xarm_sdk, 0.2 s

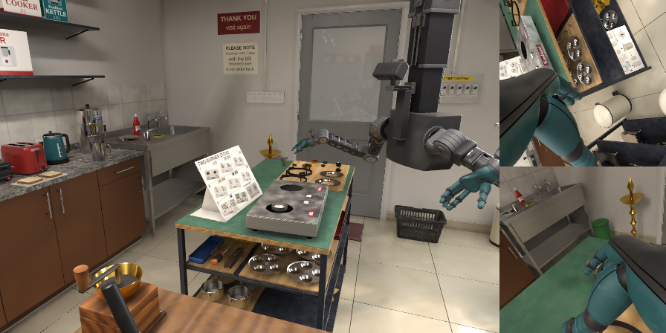R 400 -651 1008, 76 -12 -64, -15 -99 0, 49, tips 15 3 125, 15 91 125, 6 44 74, -10 40 66. L 346 642 1105, 71 29 -64, -3 92 38, 96, tips 15 12 123, 21 -106 124, 4 -106 125, -13 -107 122. Base. Camera 1228 1433 1496, -23 -94 -26, -97 24 0
right.set_servo_cartesian([399.7, -651.4, 1008.1, 179.9, -49.9, -8.8])
right.set_gripper_position(437)
right.move_thumb(15.1, 2.9, 124.6)
right.move_index(15.1, 91.0, 125.5)
right.move_middle(6.1, 43.5, 74.1)
right.move_ring(-10.0, 40.1, 65.6)
left.set_servo_cartesian([346.2, 642.1, 1105.5, 149.2, 41.7, 160.1])
left.set_gripper_position(850)
left.move_thumb(15.1, 12.0, 123.1)
left.move_index(21.1, -105.7, 124.2)
left.move_middle(4.0, -106.2, 125.3)
left.move_ring(-12.6, -106.9, 121.5)
base.move(0.0, 0.0, 0.0)

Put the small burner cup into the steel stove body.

right.set_servo_cartesian([375.5, -697.9, 1001.1, 179.9, -49.9, -13.8])
right.set_gripper_position(435)
right.move_thumb(15.0, 3.4, 124.5)
right.move_index(15.1, 90.3, 125.0)
right.move_middle(6.7, 43.3, 73.8)
right.move_ring(-10.0, 40.1, 65.7)
left.set_servo_cartesian([346.3, 642.2, 1105.6, 149.2, 41.7, 160.1])
base.move(-0.1, -0.1, 0.0)
